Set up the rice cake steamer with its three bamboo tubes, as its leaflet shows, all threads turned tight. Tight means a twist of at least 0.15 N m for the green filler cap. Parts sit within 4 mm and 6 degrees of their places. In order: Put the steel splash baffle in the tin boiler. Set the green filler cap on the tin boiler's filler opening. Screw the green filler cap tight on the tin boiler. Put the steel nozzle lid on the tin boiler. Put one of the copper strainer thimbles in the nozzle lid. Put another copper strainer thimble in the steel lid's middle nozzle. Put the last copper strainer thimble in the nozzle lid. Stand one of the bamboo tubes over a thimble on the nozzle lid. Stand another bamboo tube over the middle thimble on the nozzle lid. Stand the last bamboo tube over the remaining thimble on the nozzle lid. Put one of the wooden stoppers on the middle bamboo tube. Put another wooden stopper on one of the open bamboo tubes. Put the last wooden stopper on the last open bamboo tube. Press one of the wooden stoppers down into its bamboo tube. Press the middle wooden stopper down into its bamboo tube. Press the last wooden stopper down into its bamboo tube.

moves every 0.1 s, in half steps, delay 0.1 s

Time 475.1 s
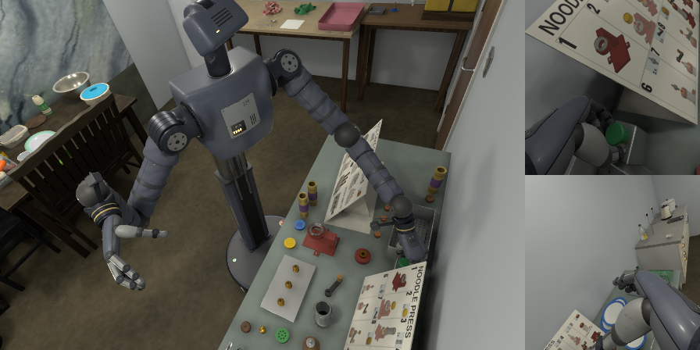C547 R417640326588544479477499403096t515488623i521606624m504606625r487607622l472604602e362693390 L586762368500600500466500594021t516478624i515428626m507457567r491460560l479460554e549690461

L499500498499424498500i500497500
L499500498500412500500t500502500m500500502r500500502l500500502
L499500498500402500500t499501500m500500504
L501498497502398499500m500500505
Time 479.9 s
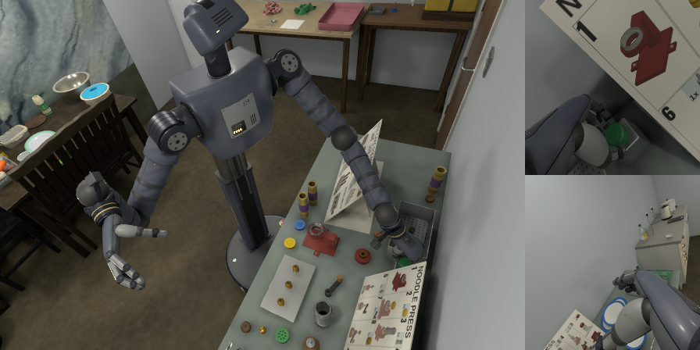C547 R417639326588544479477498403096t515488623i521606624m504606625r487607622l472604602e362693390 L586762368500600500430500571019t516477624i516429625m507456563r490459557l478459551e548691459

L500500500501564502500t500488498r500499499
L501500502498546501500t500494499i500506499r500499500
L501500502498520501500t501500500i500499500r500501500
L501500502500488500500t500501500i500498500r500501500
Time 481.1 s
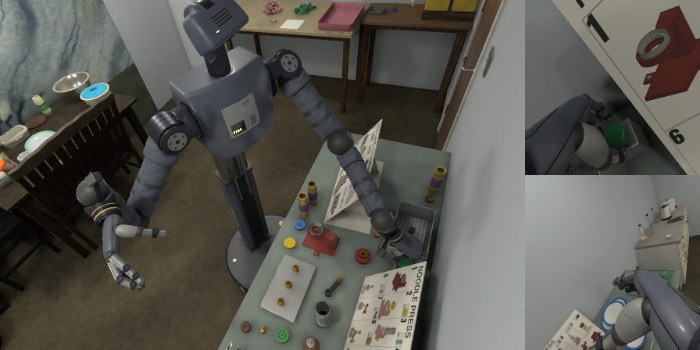C547 R417640326587544479477498403096t515488623i521606624m504606625r487607622l472604602e362693390 L587762368499600499405500532026t516482624i516425625m507456567r490459559l478459553e541691451

Li500504500
Lt500501500i500505500m500500502
Lt500497499i500504499
L501500502500502500500t501491498i501508498m500500498r500499498l500500498
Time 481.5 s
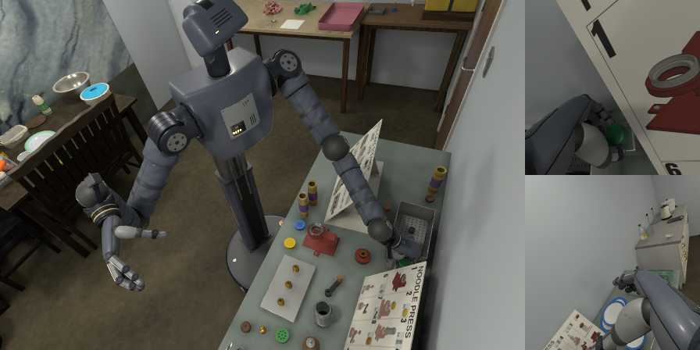C547 R417640326588544479477499403096t515488623i521606624m504606625r487607622l472604602e362693390 L586762368500600500401500511021t515478625i515428625m506457574r490460566l479461560e537688444

L500502500500514500500t500485497i501511497m500500497r500500497l501500497
L500500500500552500500m500500497r500500497e533520555
L500500500500586500500m500500497r500500497l501499497
L501500502500598500500i502511498m500500497r500500497
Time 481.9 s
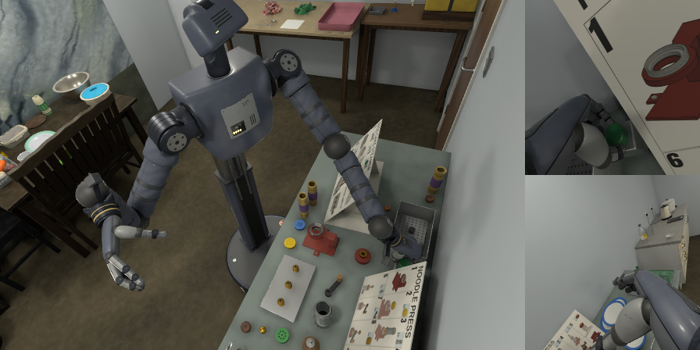C547 R417640325588543479477499403096t515488623i521606624m504606625r487607622l472604602e362693390 L586762367500600500404500528019t515477624i515429625m506457571r490460563l479461557e540690449

L501500502500594500500m500500497r500500497l500500498
L500500500498580501500m500500497r500500497l500500498
L500500500498568501500
L500500500500562500500t500490498i501510498m500500498r500500498l500500498
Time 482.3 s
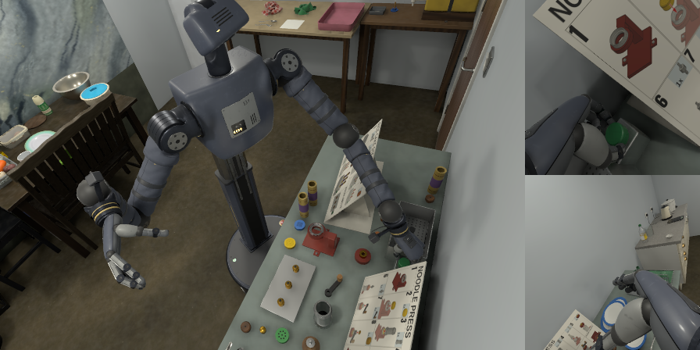C547 R417639326588544479477498403096t515488623i521606624m504606625r487607622l472604602e362693390 L586762368500600500443500582019t516476624i515429625m506456568r490460560l479460554e549690461

L502500499498542501500t500496499i500504499m501500500r499500500l501500500
Lt500501500i500499500m500500501r500500501l500500501
L500500500500482500500t500501500i500498500
L498500501502454499500t500502500i501497500
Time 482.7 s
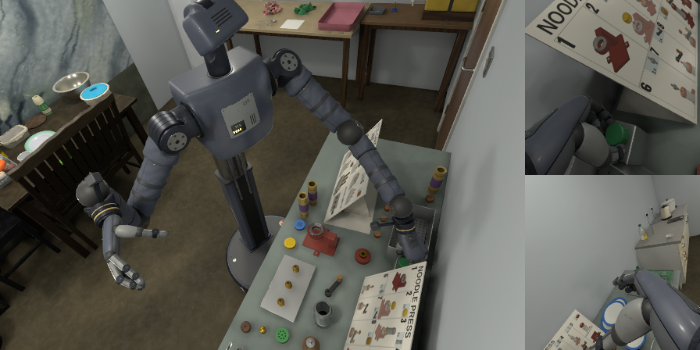C547 R417640326588544479477498403096t515488623i521606624m504606625r487607622l472604602e362693390 L586762368500600500470500595021t516478624i515428625m507457567r490460559l479460554e552687460

L500500500500438500500t500502500i500497500
L502500499500428500500
L499500498500416500500t500503500m500500503r500500502l500500502
L499498498500406500500m500500505r500499503l500500503
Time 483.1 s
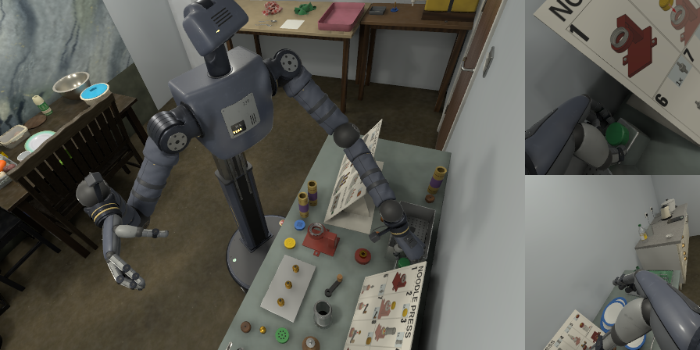C547 R417640326588544479477498403096t515488623i521606624m504606625r487607622l472604602e362693390 L586763368500600500433499574024t516480624i515425625m506456567r490460560l478460554e548691460

L500500500500400500500m500500505r500500504
L499500498501416497500t499495500i500504500m500500504r500500505l501501504
L497498499501458497500
L498498501502490499500
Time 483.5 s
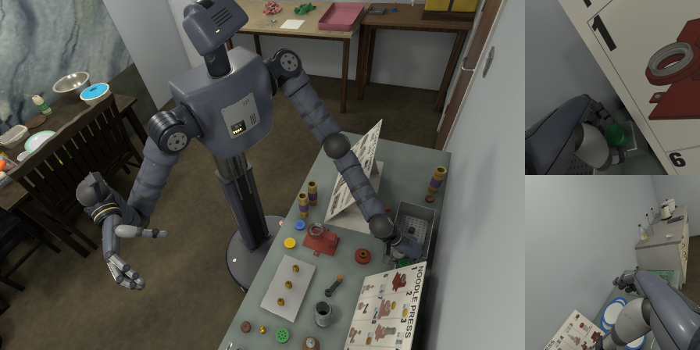C547 R417640326587544479477499403096t515488623i521606624m504606625r487607622l472604602e362693390 L586762367500600499401500515025t515481624i515425625m506457573r491460564l479460558e537688445

Lt500499500i500504500
Lt500497500i500502500
L501500502500502500500t500493498i501506499m500500498r499500497l500500498
L500502500500522500500t500489498i501508499m500500497
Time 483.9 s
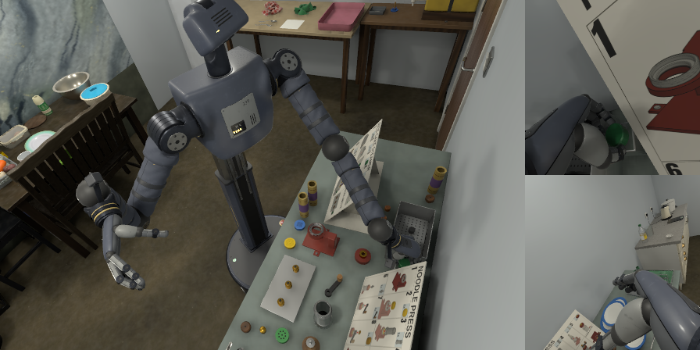C547 R417640326587544479477498403096t515488623i521606624m504606625r487607622l472604602e362693390 L586762368500600500401500511021t516478625i515428625m506457574r491460566l479461560e536687443

L501502502500560500500m500500497r500500497l501500497e537528566
L501500502500588500500t500488498i501510498m500500497r500500497l501499497
L501502502501598502500t500487497i501511497m500500497
L501502502501594502500i501512497m500500497r500500497l500500498
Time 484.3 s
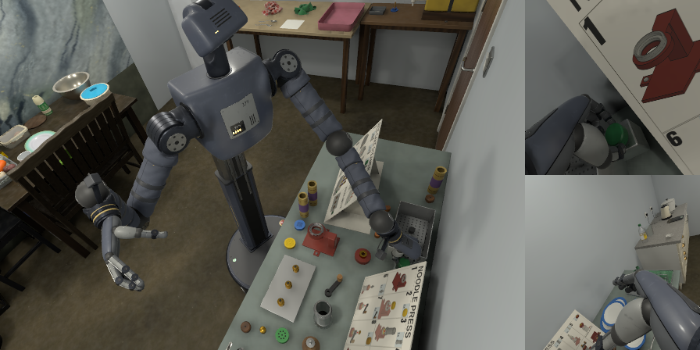C547 R417640326588543479477499403096t515488623i521606624m504606625r487607622l472604602e362693390 L586762367500600500412500548019t516477624i515429625m506457570r490460563l479461557e543692454

L501502502498580501500m500500497r500500497l500500498
L501502502498568501500t498488498m500500497l500500498
L501500502498558501500t498492499i501508499
L503500501498536501500t500498500i501502500m500500501r500500501l500500501
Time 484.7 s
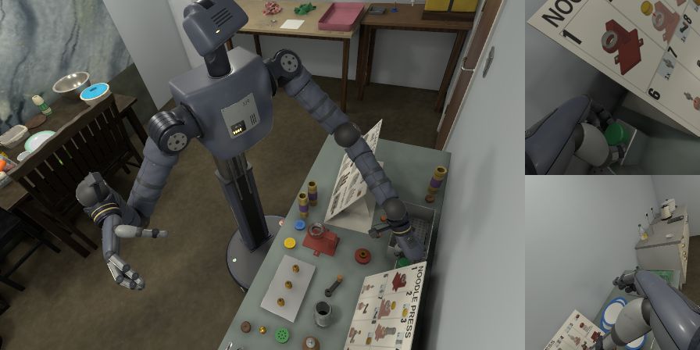C547 R417640326588543479477499403096t515488623i521606624m504606625r487607622l472604602e362693390 L586762368500600501456499590019t517476624i515429625m506457566r490460559l479460554e550689461

L503500501498508501500t501501500i500499500m500500502
L501500502500474500500t500502500i500498500
L500502500500448500500t500503500i500497500
L499500498500436500500
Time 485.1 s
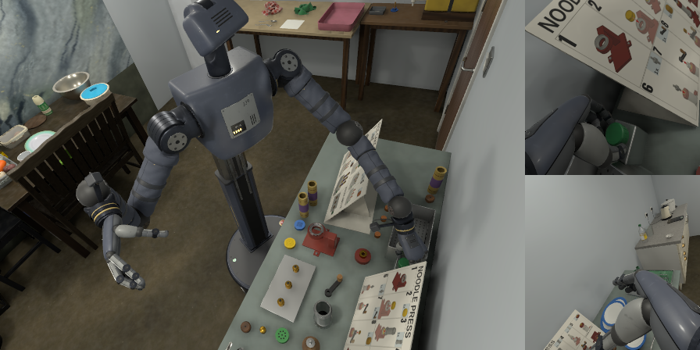C547 R417640326588544479477498403096t515488623i521606624m504606625r487607622l472604602e362693390 L586762368500600500462500593022t517478625i515427625m506457567r490460560l478460555e551688461

L499500498500424500500t500503500m500500501r500500501l501500501
L499498498500412500500t499502500m500500504r500500502l500500502
L499500498500402500500m500500505r500499503
L499500498501400497500t498497500i500501500m500500506r500500505l500501504
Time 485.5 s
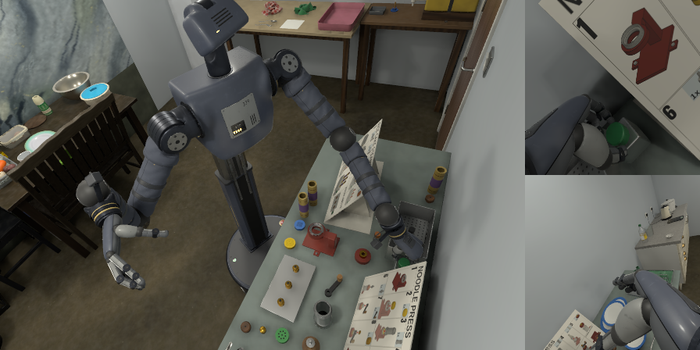C547 R417640326588544479477498403096t515488623i521606624m504606625r487607622l472604602e362693390 L586763368499600500418499558025t517481625i515425625m506457569r490460561l479460556e544692457

L497498499501430497500t499494500i500504500
L497498499
Lt499500500i500504500
Lt500498500i500501500
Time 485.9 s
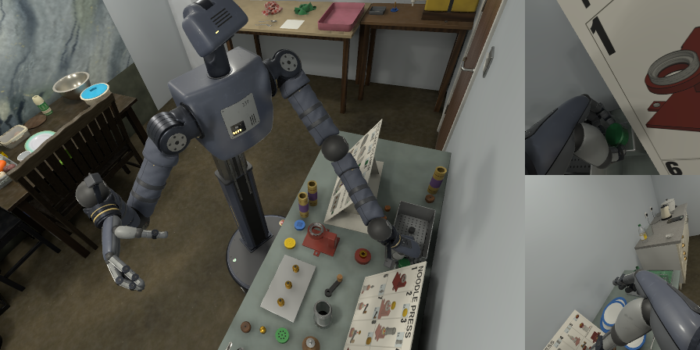C547 R417640325588544479477499403096t515488623i521606624m504606625r487607622l472604602e362693390 L586762367500600500401500512021t515478625i515427625m506457574r490460566l479461559e536689444

Lt500493498i500505499m500500499r500500499l500499499
Lt501487497i501510498m500500497r500500497l501500497
Lt501485497i501512498l501499497
L502500499500530500500m500500497r500500497
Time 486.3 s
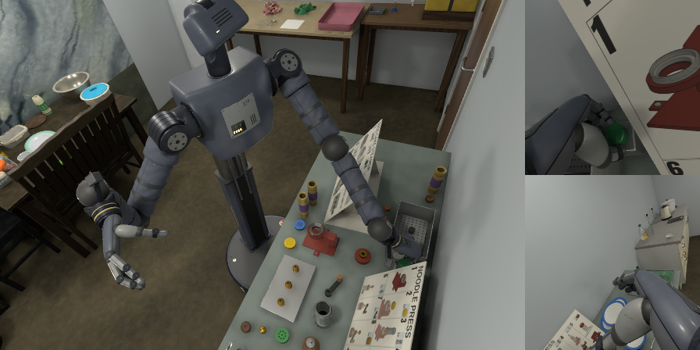C547 R417640326587544479477498403096t515488623i521606624m504606625r487607622l472604602e362693390 L586763368500600500401500512020t515477624i515429625m506457573r490460565l479461558e536688444

L502500499501572502500m500500497r500500497l501500498e541526571
L501500502501594502500i502512497m500500497r500500497l500500498
L501500502498598501500m500500497r500500497l500500498
L500500500498590501500
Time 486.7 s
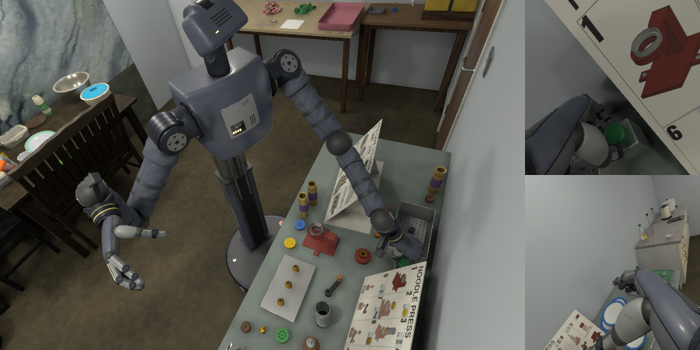C547 R417640326588543479477499403096t515488623i521606624m504606625r487607622l472604602e362693390 L586763368500600501411500545019t516476624i515429625m506457570r491460562l479461556e543692455

L499500498498576501500t499487497m500500497r500500497l500499498
L499500498498566501500
L500500500498552501500t500493499i501507499m500500499r500500499l500500499
L500500500498528501500t501499500i500501500m500500502r500500501l500501501
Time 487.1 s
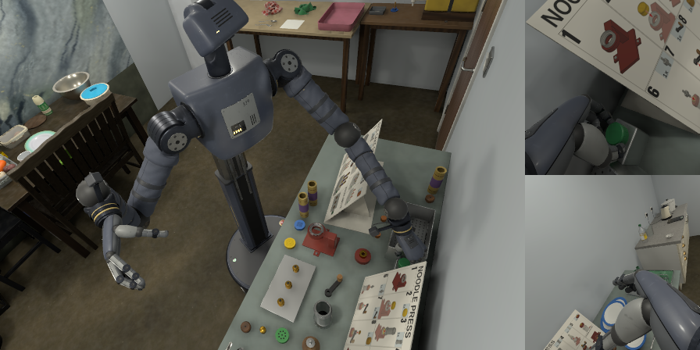C547 R417640326588543479477499403096t515488623i521606624m504606625r487607622l472604602e362693390 L586763368500600500459500591018t516476624i515429625m507457566r491460558l479460553e550689461

L500500500500496500500t501501500i500499500m500500502
L498500501500462500500t500502500i500497500r500500501
L497500499500442500500t500503500i500496500r500500501
L499500498500430500500
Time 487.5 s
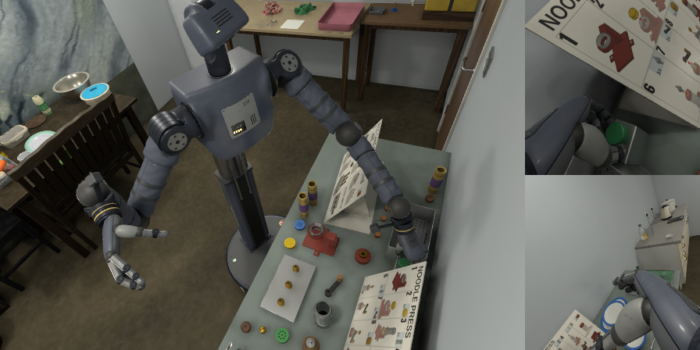C547 R417640326588544479477498403096t515488623i521606624m504606625r487607622l472604602e362693390 L586763368500600500458500591022t516478625i515427625m506457568r491460559l478461554e550689461

L502498499500418500500t500504500i500499500m500500501r500500501l500500501
L500500500502408499500m500500504r500500503l500500503
L500500500502400499500t499502500m500500505r499499504l500500504
L499498498501408497500t499494500i500505500m500500505r499499505l501500505
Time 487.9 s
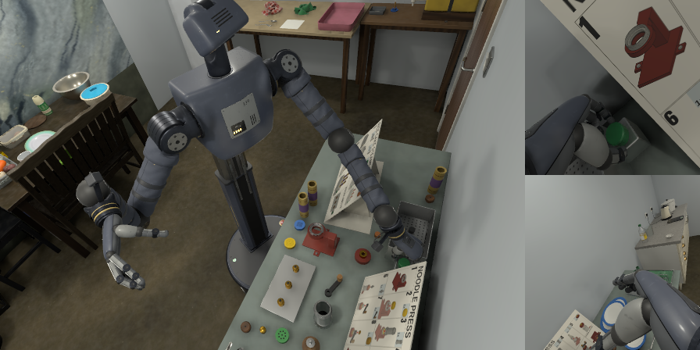C547 R417640326587544479477498403096t515488623i521606624m504606625r487607622l472604602e362693390 L586763368499600500414499552027t516482625i515424625m506457569r491460561l478461555e542693455

L499498498501446497500
L500498500502482499500i500505500
Lt500499500i500501500r500500501
Lt500494499i500505499l500500499
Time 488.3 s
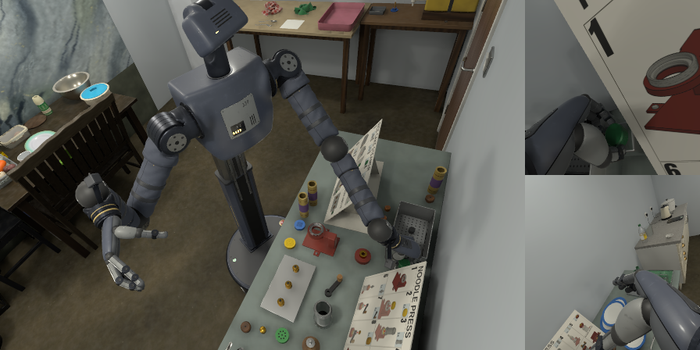C547 R417640325588544479477499403096t515488623i521606624m504606625r487607622l472604602e362693390 L586762367500600500401500511021t515478625i515428625m507457574r490459566l479461560e536688443

L501500502500502500500t500489497i501510498m500500497r500500497l500500497
L500500500500512500500t500486496i501513497
L500502500500548500500t500487497m500500497r500500497l501500497
L501502502500584500500t500486497m500500497r500500497l501499498e544528581
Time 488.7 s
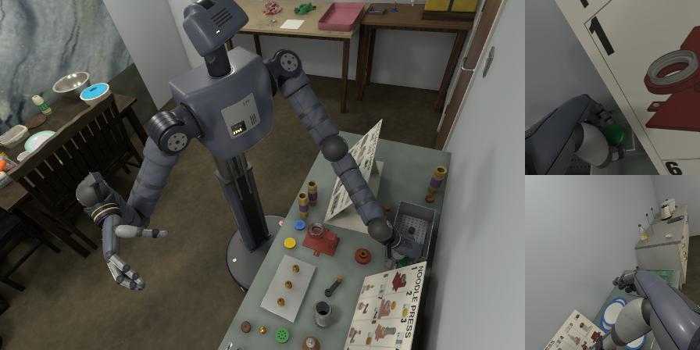C547 R417640326588544479477499403096t515488623i521606624m504606625r487607622l472604602e362693390 L586763367500600500401500514019t516477624i515429625m507457572r490460564l479461557e536689444

L502500503500596500500m500500497l501499498
L501500502498596501500m500500497r500500497l500500498
L501502502499584503500t499487497m500500497r500500497l500500498
L500500500500570500500
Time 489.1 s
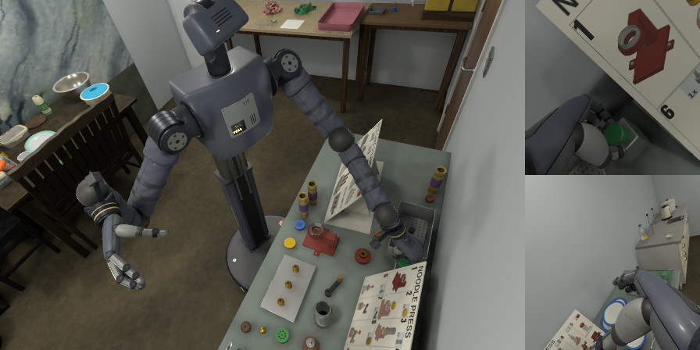C547 R417639326588544479477498403096t515488623i521606624m504606625r487607622l472604602e362693390 L586763368500600500431500572018t517476624i514429625m507457568r490460561l479460555e545692459

L500500500500562500500t498489498i502511498m500500498r500500498l500500498
L501500502498542501500t500495499i501505499m499500500r500499500l501500500
L503500501t501500500i500499500m500500501r500500501l500500501
L501500502500484500500t501502500i500498500
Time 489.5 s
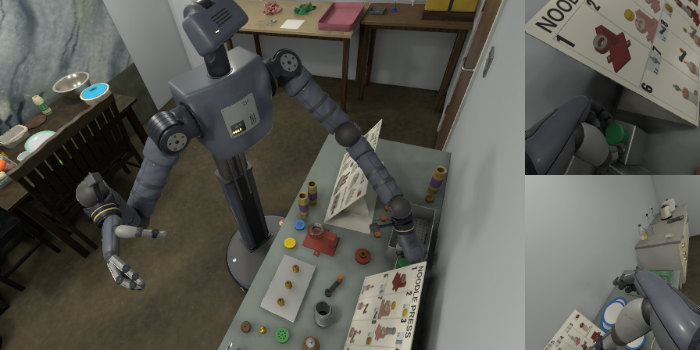C547 R417640326588544479477499403096t515488623i521606624m504606625r487607622l472604602e362693390 L586763368500600500468500595019t516477624i515429625m506457566r490460558l479460553e550688460

L500500500501452502500t500503500i500497500
L500500500500436500500t500503500i500497500m500500501
L499500498499426498500
L499500498500414500500t499502500m500500503r500500502l500500502
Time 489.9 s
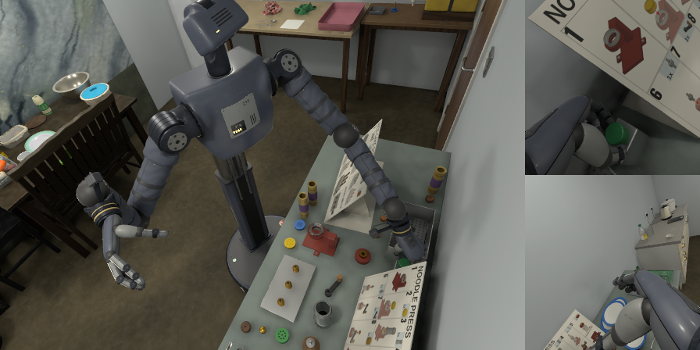C547 R417640326588544479477499403096t515488623i521606624m504606625r487607622l472604602e362693390 L586763368500600500443500582023t517479624i514425625m507457567r490460560l478460554e548691461

L499498498500404500500t499502500m500500505r500499503l501501504
L501498497502400499500m500500505r500500504
L499498498501420497500t499495500i501505500m500499504r500500505l501501504
L497498499501462497500
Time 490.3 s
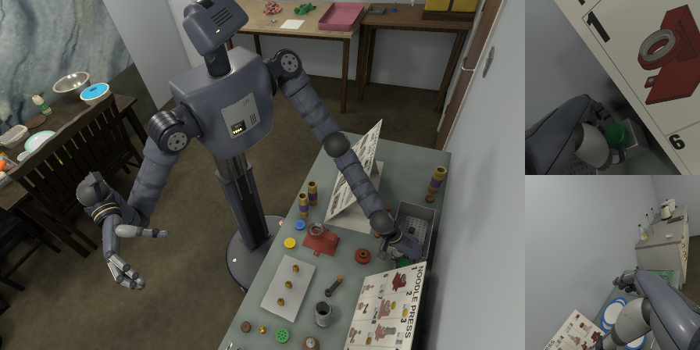C547 R417640326587544479477498403096t515488623i521606624m504606625r487607622l472604602e362693390 L586763368499600500404499527026t516482624i514424625m507457572r490459563l479461557e538691448

hold
Lt499500500i500499500
L501500502501502502500t500495499i500504499r500500499l500500499
Lt500490498i501509498m500500497r500500497l500500498
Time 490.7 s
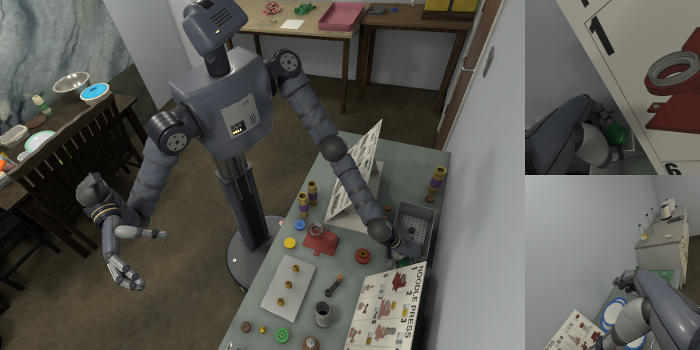C547 R417640326588544479477498403096t515488623i521606624m504606625r487607622l472604602e362693390 L586763368500600500401500511021t515478625i515428625m507456574r490460566l479461560e535688443

L500500500500524500500t500487497i501513498l501500497
L500500500500564500500m500500497r500500497
L501500502500592500500t501487497m500500497r500500497l501500497e547528582
L501502502500598500500m500500497r500500497
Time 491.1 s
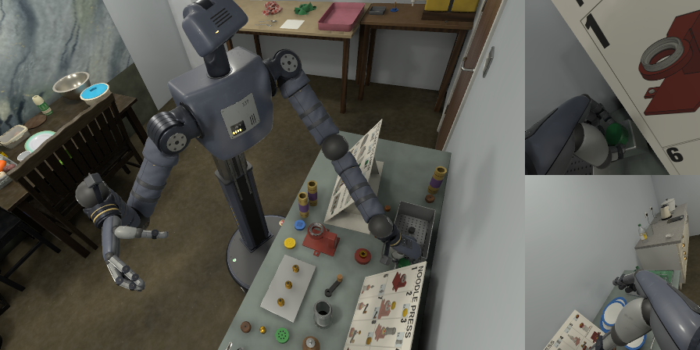C547 R417640325588543479477499403096t515488623i521606624m504606625r487607622l472604602e362693390 L586763367500600500406500533019t515476624i515429625m507456571r490460563l479461557e538692450

L501502502498592501500i502512497m500500497r500500497l500500498
L500502500498578501500m500500497r500500497l500500498
L500502500499568503500
L500500500499556503500t500493499i501508499
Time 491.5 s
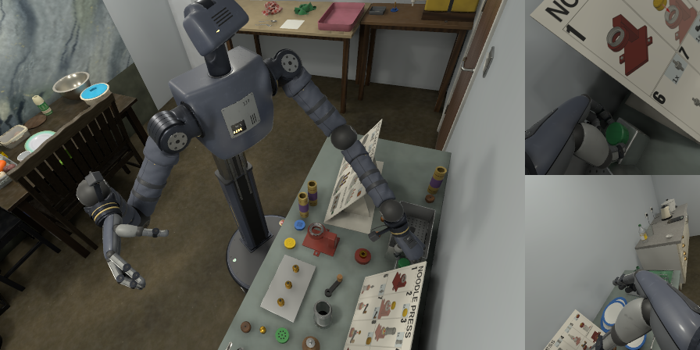C547 R417639326588544479477498403096t515488623i521606624m504606625r487607622l472604602e362693390 L586763368501600500447500585019t516476624i515429625m507456567r491460560l479461554e547691460

L500500500500530500500t500499500i500501500m500500501r500500501l500500501
L500500500500500500500t501501500i500499500m500500502
L498500501500466500500t500502500i500497500
L498502501500442500500t500503500i500496500
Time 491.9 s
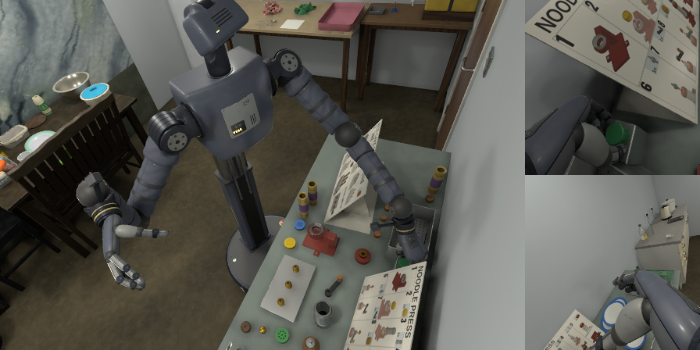C547 R417640326588544479477498403096t515488623i521606624m504606625r487607622l472604602e362693390 L586763368500600500468500595021t516478624i515428625m507456567r491460560l479461554e550689460

L500500500500432500500
L502498499500420500500r500500501
L501498497499408498500t499502500m500500503r500500502l500500502
L499500498501402497500m500500505
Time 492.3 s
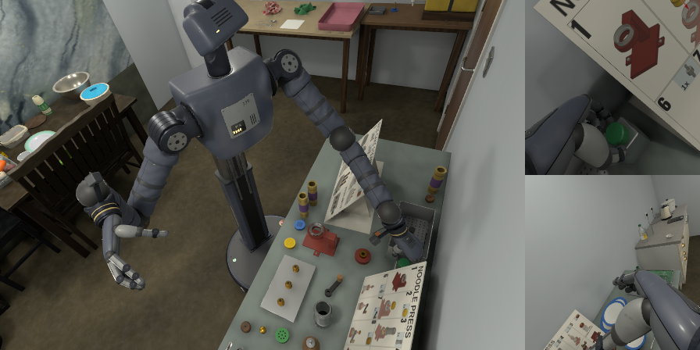C547 R417640326588544479477498403096t515488623i521606624m504606625r487607622l472604602e362693390 L586763368499600500426499567025t516480624i515424625m507456568r491460560l479461555e544693458

L499498498502406499500t499495500i500504500m499500506r499500505l500500505
L499498498502442499500i500505500
Li500505500m500500502
Lt500501500i500505500
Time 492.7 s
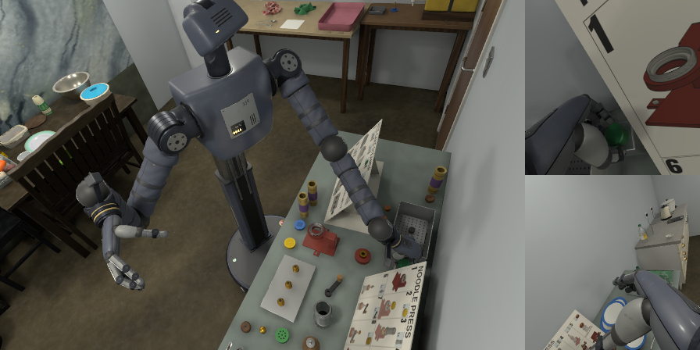C547 R417640325588544479477499403096t515488623i521606624m504606625r487607622l472604602e362693390 L586763367500600500401500512022t515478624i515427625m506456574r490460565l479461559e535689443

Lt500497499i500503499
Lt501492498i501507498m500500498r500499498l501500498
Lt500486497i501511498m500500497r500500497
Lt500486497i501511498m500500497l501500497
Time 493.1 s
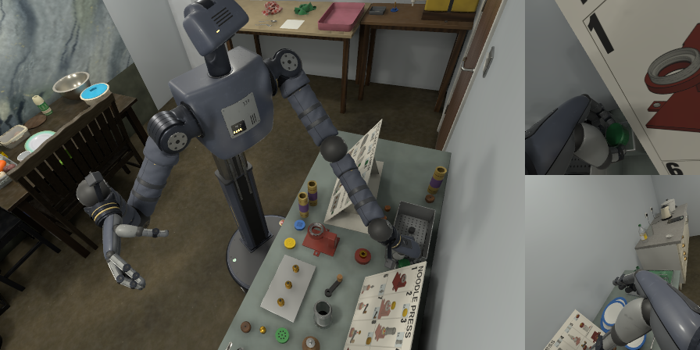C547 R417639326587544479477498403096t515488623i521606624m504606625r487607622l472604602e362693390 L586763368500600500401500512020t516478624i515429625m506456574r490460565l479461560e535688443

Lm500500497r500500497l501500497e510498505
Li502512498m500500497r500500497e517494506
Lm500500497r500500497l501500497e518490503
Lm500500497r500499497e515488502
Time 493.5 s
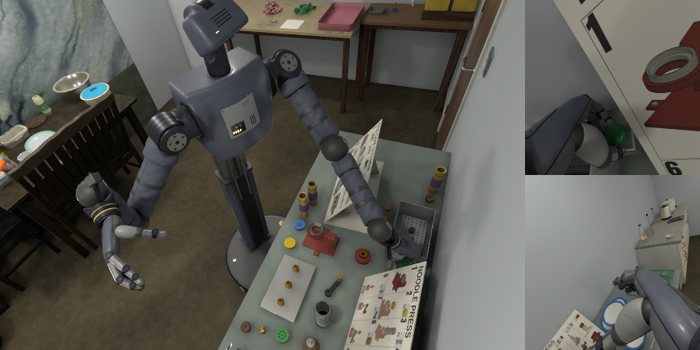C547 R417640326588544479477499403096t515488623i521606624m504606625r487607622l472604602e362693390 L586763368500600500401500512019t515476624i515429625m507456570r490460561l479461556e536688443

Le515488502
Lm500500497r500499497l500499498
hold
Lm500500497r500499498
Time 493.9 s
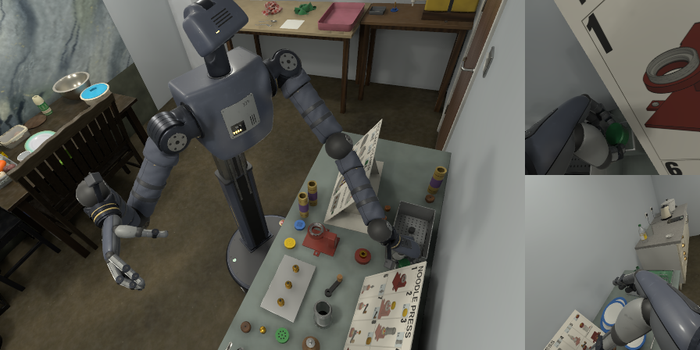C547 R417640326588544479477499403096t515488623i521606624m504606625r487607622l472604602e362693390 L586763368500600500401500511019t515477624i516429625m507456567r490459558l479461553e539686443

Ll500499499
hold
Lm500499499r499499499
L500500500500516500500
L500500500498556501500r500498499l500499499e543514560
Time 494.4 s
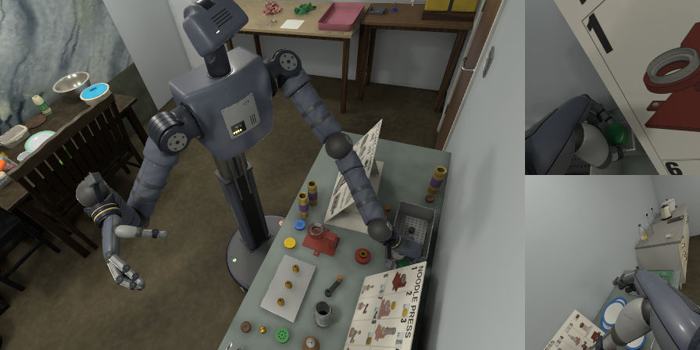C547 R417640326588544479477499403096t515488623i521606624m504606625r487607622l472604602e362693390 L586763368500600500401500512019t515477624i516429625m507456563r490458556l479459552e539686443

L501500502498588501500
L501500502500598500500
L500500500500592500500
L500500500499576503500
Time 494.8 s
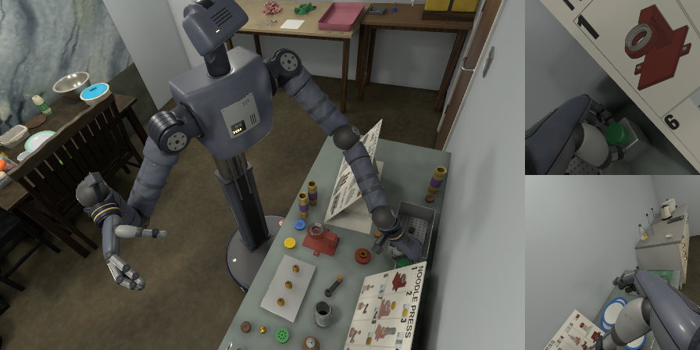C547 R417639326588544479477498403096t515488623i521606624m504606625r487607622l472604602e362693390 L586763368500600500422500562020t515477624i516429626m507455563r490457556l478458551e549688457

L500500500499562503500
L500500500500558500500t501489498
L500500500498542501500t500494499i500505499
L500500500498520501500t501500500i500499500
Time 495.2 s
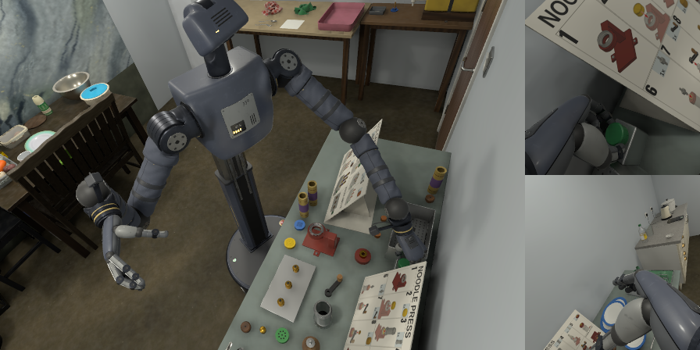C547 R417640326588544479477499403096t515488623i521606624m504606625r487607622l472604602e362693390 L586763368500600501462500593020t515476624i515429626m507455563r490457556l478458551e554684460

L498500501500490500500t500501500i500498500
L498500501500462500500t500503500i501497500e494518506
L500500500500446500500t500504500i501497500
L502500499500438500500
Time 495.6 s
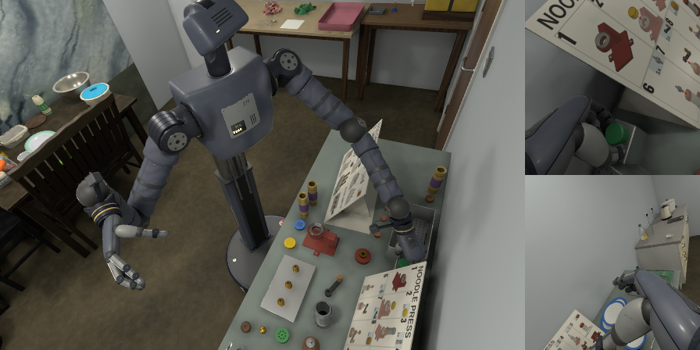C547 R417640326587544479477498403096t515488623i521606624m504606625r487607622l472604602e362693390 L586763368500600500458500591023t516478624i515426626m507455563r490457556l478458551e554685461

L501498497500424500500i500498500m500501502r500501502l500501501
L500500500500412500500i499499500m500501506r500502504l500502504
L500500500502404499500t499501500i499500500m500502507r500504505l500501503e453494433
L499500498502404499500t499497500i499503500m500500509r500502509l501502508
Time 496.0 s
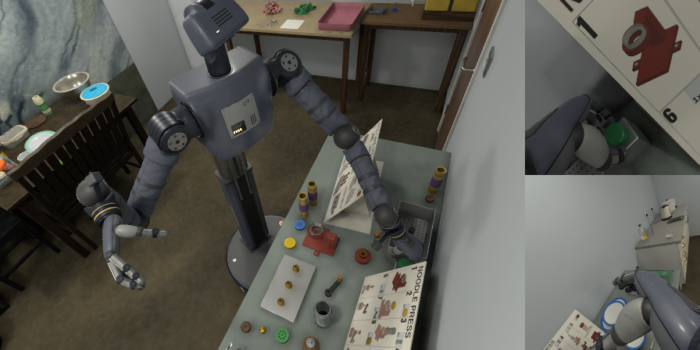C547 R417639326587544479477498403096t515488623i521606624m504606625r487607622l472604602e362693390 L586763368499600500416500555027t516481624i516424626m507456565r490458557l478459552e547689456

L499498498501436497500t500495500i500506500l501501506
L497500499502476499500t500495500i500506500
Lt500496500i500506500
Lt500498500i500504499
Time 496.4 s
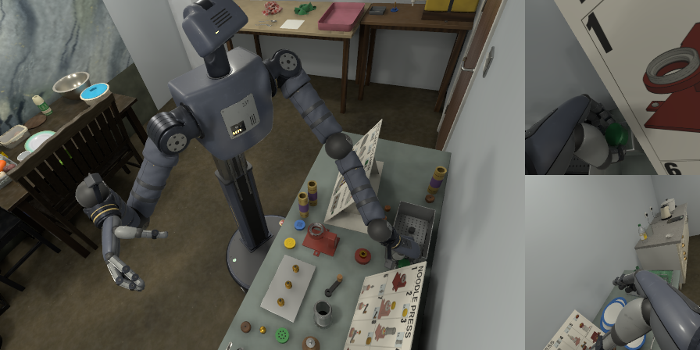C547 R417640325588544479477499403096t515488623i521606624m504606625r487607622l472604602e362693390 L586763367500600500401500511022t515478624i515428626m507456574r490460566l479461559e539686443

L501500502500502500500t501493499i501509498m500500498r500500498l500500498
L500500500500504500500t501488497i502513497m500500497r500500497
L498500501500536500500t500487497m500500497l501500497
L498500501500576500500t500486497i501513497m500500497r500500497
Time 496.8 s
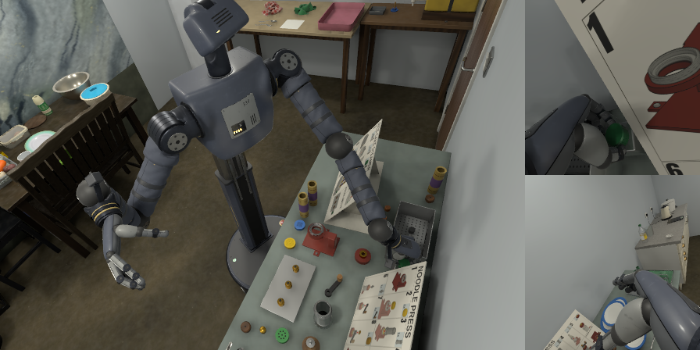C547 R417640326587544479477498403096t515488623i521606624m504606625r487607622l472604602e362693390 L586763367500600500401500512020t516478624i515430625m507456572r490460565l479461558e539686443

L499500503500594500500i501514497m500500497r500500497l501499497e557510580
L501500502498596501500m500500497
L501500502499586503500m500500497r500500497l500500498
L498500501500570500500m500500497l500500498
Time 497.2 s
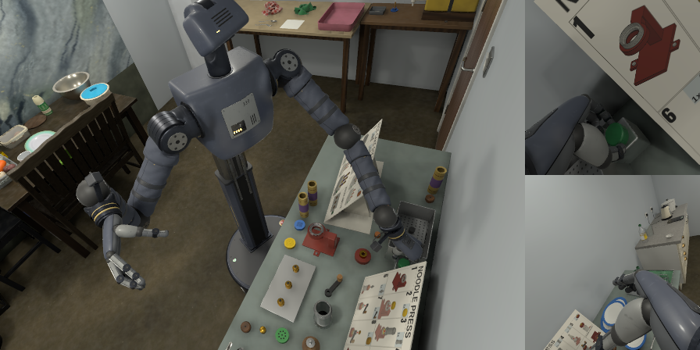C547 R417639326588544479477498403096t515488623i521606624m504606625r487607622l472604602e362693390 L586763368500600500427500569019t516477624i514429625m507456569r491460561l479460555e550688458

L498500501500558500500m500500497r500500497l500500498
L501500502498550501500t499491498i502510498
L501498502498532501500t499498500i500503500m500500501r500500501l500500501
L500498500500508500500t499501500i500499500m500500502
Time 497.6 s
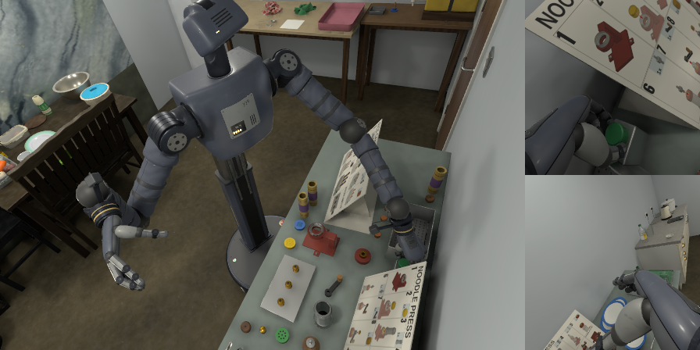C547 R417640326588544479477499403096t515488623i521606624m504606625r487607622l472604602e362693390 L586763368500600500465500594019t518476624i514429626m507456565r491460558l479460553e554684460

L498500501501476502500t498503500i500498500
L497500499500450500500t498504500i500497500e484520505
L500500500500440500500t499504500i500497500
L500500500500430500500
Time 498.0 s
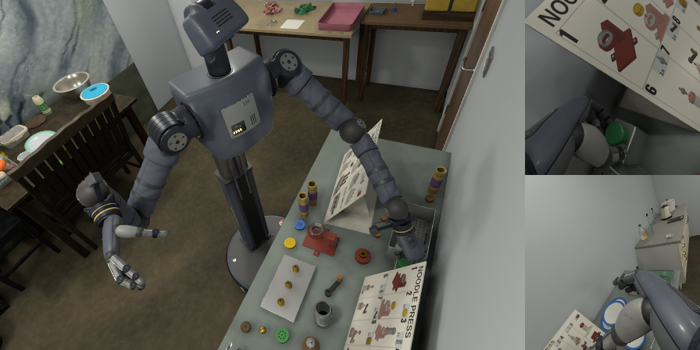C547 R417640326588544479477499403096t515488623i521606624m504606625r487607622l472604602e362693390 L586763368500600500453500588023t517479624i514426626m507456567r491460560l479460554e553686461

L502498499499416498500m500500503r500500502l500500502
L501500497499406498500t499501500i501500500m500500505e456502442
L501500497502402499500m500500505
L499498498502422499500t499495500i501507500m499500505r499500505l500501504
